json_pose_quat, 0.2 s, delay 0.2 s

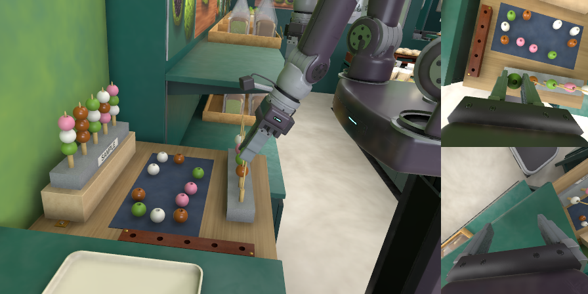R 219 -404 259, 0 0 -100, 43 90 0, 94. L 360 71 136, 44 3 -90, 5 -100 -1, 30. Base. Camera 393 740 450, 3 -91 -42, -99 -8 9
{"right": {"position": [0.219, -0.404, 0.259], "rotation": [0.002, 0.222, 0.975, 0.001], "gripper": 0.094}, "left": {"position": [0.360, 0.071, 0.136], "rotation": [0.010, -0.974, -0.024, -0.224], "gripper": 0.030}, "base": [0.000, 0.000, 0.000]}

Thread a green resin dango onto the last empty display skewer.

{"left": {"position": [0.359, 0.071, 0.071], "rotation": [0.009, -0.974, -0.024, -0.225], "gripper": 0.000}}
